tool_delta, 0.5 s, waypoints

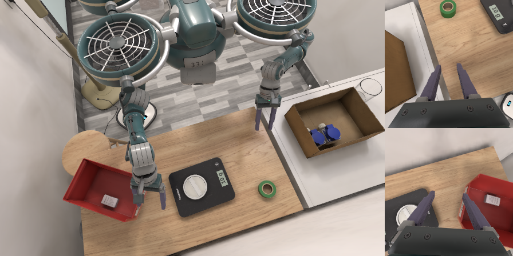R -175 723 35, -6 87 -49, -99 0 12, 71. L 239 777 324, 2 85 -53, -100 0 -3, 40. Camera 838, -5 92 39, 100 6 0

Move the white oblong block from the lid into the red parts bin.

R500483498502501498500 L500500500
